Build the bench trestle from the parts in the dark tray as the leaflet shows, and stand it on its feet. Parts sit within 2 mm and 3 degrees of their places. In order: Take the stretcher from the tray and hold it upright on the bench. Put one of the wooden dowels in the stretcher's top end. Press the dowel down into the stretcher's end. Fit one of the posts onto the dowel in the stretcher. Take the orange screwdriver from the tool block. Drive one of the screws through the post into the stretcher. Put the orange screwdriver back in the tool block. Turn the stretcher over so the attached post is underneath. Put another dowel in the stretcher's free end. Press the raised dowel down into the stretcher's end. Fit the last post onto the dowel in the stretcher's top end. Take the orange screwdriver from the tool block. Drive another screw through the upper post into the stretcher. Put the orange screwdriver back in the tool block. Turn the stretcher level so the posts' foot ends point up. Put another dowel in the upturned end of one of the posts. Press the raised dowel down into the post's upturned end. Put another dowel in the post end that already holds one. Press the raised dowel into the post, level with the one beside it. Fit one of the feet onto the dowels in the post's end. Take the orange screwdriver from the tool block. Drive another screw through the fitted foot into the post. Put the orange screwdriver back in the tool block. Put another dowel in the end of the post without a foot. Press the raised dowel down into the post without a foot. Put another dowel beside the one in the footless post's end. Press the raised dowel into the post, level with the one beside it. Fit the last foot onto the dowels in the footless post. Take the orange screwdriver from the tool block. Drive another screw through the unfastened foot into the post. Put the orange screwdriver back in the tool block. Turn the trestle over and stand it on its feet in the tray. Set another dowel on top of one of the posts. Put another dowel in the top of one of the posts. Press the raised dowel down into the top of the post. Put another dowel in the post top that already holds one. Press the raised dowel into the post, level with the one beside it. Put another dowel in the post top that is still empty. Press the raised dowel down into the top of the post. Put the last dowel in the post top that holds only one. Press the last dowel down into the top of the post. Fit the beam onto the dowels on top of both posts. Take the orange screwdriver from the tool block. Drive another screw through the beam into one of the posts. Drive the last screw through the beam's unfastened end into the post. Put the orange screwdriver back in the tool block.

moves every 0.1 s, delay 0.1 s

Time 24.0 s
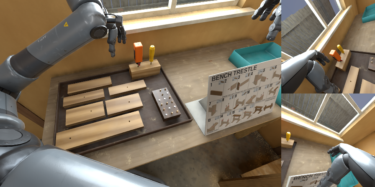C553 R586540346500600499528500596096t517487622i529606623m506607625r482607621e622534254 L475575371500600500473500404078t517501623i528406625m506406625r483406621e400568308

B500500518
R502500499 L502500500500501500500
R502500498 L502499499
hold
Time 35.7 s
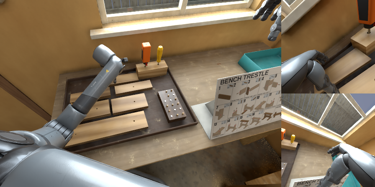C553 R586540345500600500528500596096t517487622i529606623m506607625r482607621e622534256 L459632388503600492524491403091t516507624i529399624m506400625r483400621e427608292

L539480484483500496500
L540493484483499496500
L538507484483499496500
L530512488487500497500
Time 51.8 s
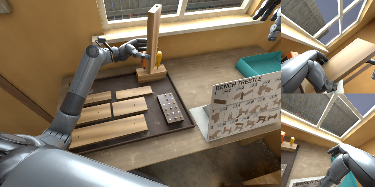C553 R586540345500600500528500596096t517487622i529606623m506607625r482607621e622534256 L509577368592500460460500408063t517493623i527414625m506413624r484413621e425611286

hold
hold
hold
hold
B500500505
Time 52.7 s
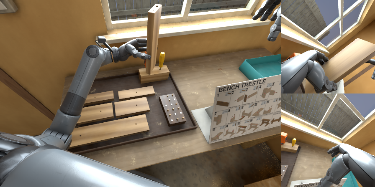C553 R586540345500600500528500596096t517487622i529606623m506607625r482607621e621534256 L509577367592500460460500408063t517493623i527414625m506413624r484413621e425611286

R497499501 B500500561
R498500500 B500500568
B500500573
B500500576
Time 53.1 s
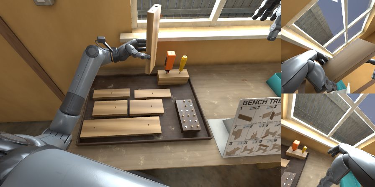C553 R586540346500600500528500596096t517487622i529606623m506607625r482607621e620534259 L509578368592500460460500408063t517493623i527414625m506413624r484413621e424611283

R499499499 L499499499 B500500577
B500500577
B500500573
B500500569
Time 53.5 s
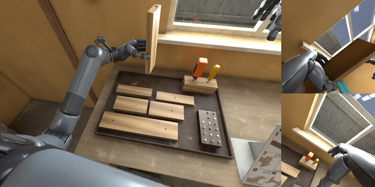C553 R586540346500600499528500596096t517487622i529606623m506607625r482607621e621534256 L509578368592500460460500408063t517493623i527414625m506413624r484413621e425611285

B500500560
B500500551
B500500540
L502499499 B500500529
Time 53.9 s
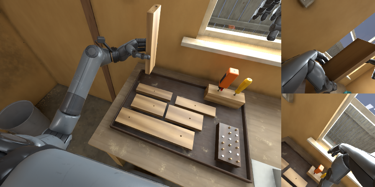C553 R586540346500600499528500596096t517487622i529606623m506607625r482607621e622534256 L509578368592500460460500408063t517493623i527414625m506413624r484413621e426611285

R502500498 B500500516
R503500498 L503498499 B497500505
B488500500
B474500499
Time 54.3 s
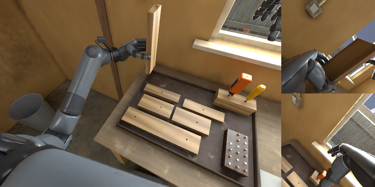C553 R586540345500600499528501596096t517487622i529606623m506607625r482607621e622534255 L509578367592500460460500408063t517493623i527414625m506413624r484413621e426611285

B459500500
B449500500
B444500501
B445500501
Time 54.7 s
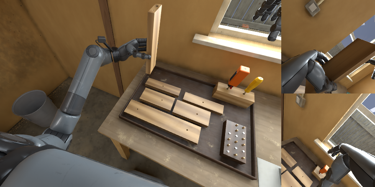C553 R586541345500600499528501596096t517487622i529606623m506607625r482607621e621534254 L509578367592500460460500408063t517493623i527413625m506413624r484413621e425611284

B452500501
B462500500
B476500500
B491500499
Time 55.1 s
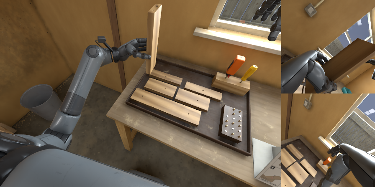C553 R586540346500600500528500596096t517487622i529606623m506607625r482607621e622534257 L509577368592500460460500408063t517493623i527414625m506413624r484413621e426611287

B499500493
B501500483
B501500471
R502499496 L502498497 B500500460
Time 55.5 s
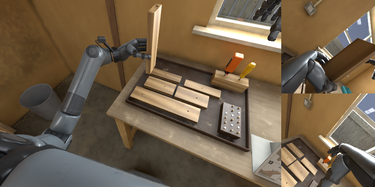C553 R586540345500600500528500596096t517487622i529606623m506607625r482607621e622534255 L509577368592500460460500408063t517493623i527414625m506413624r484413621e426611286

B500500451
L502498497 B500500443
B500500437
B500500430
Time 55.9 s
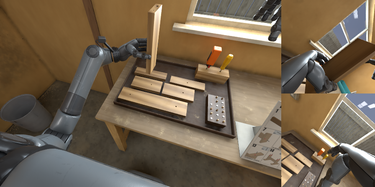C553 R586540345500600500528500596096t517487622i529606623m506607625r482607621e622534256 L509577368592500460460500408063t517493623i527414625m506413624r484413621e426611286

R501500500 L500500500 B500500425
L501499498 B500500421
B500500420
B500500419
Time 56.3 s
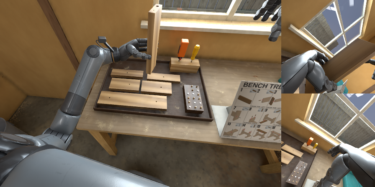C553 R587540345500600499528500596096t517487622i529606623m506607625r482607621e622534255 L510578367592500460460500408063t517493623i527414625m506413624r484413621e426611285

R499499499 B500500420
B500500422
Lt507451487i498528496r500507499 B500500426
B500500432
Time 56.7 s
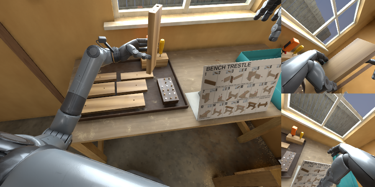C553 R587540345500600499528500596096t517487622i529606623m506607625r482607621e622534255 L510578367592500460460500408063t517493623i527414625m506413624r484413621e426611285

B500500438
Lt505450487r500507500 B500500447
R498500500 L498499500 B500500455
B500500466
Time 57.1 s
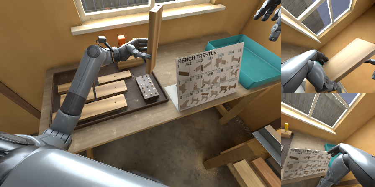C553 R587540345500600500528500596096t517487622i529606623m506607625r482607621e621534255 L510577367592500460460500408063t519493624i527413625m506414624r484414621e425611286

B500500476
R498499500 B500500487
R498499501 L497500500t503450487i498528496r500507499
hold
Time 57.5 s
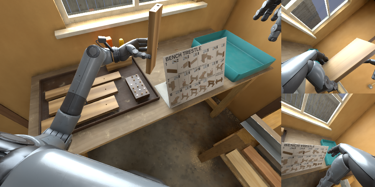C553 R586540345500600500528500596096t517487622i529606623m506607625r482607621e621534256 L509577367592500460460500408063t519493624i527413625m506414624r484414621e425611286

L499499500
R499500499
hold
hold
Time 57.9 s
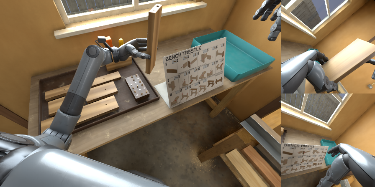C553 R586540345500600500528500596096t517487622i529606623m506607625r482607621e622534256 L509577367592500460460500408063t517493624i527414625m506413624r484413620e426611285

hold
hold
R488504502503501509500t500504501i500496501m500496500r500496500
R476509505507501518500m500495500r500495500
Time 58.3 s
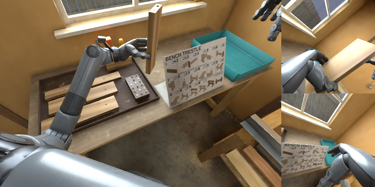C553 R585540346499600500529500596096t517487622i529606624m506607625r482607621e622534256 L509577367592500460460500408063t517493624i527414625m506413624r484413620e426611285

R466513508510502525500i500496501m500495500r500495500
R460516509512503530500t500502501
R458518510512503533500
R456519510512502534500
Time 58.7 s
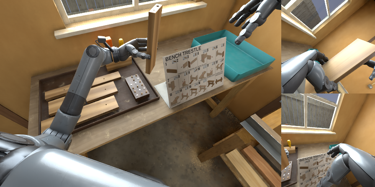C553 R569546350461591516532498595093t517492623i529601625m506601625r483601621e623543253 L509577367592500460460500408063t517493624i527414625m506413624r484413620e425611285

R456518511512502533500
R455519512513503533500
R456520515513503533500e487553501
R456521518512503533500
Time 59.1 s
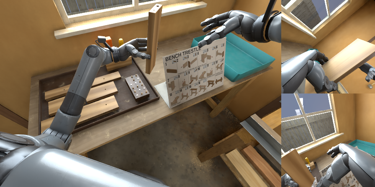C553 R548553356425558531537497593092t517492624i529601625m506601625r483601621e623560250 L509577367592500460460500408063t517493624i527414625m506413624r484413620e425611285

R454522515512503533500
R454521509512503532500
R463516503510502525500
R475510499507502516500
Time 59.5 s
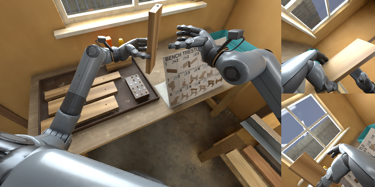C553 R531559361410517540541500591092t517492624i529601625m506601625r483601621e612584252 L509577367592500460460500408063t517493624i527414625m506413624r484413620e425611285

R487505498504501509500
R494502498501501504500
hold
R500501500500500501500
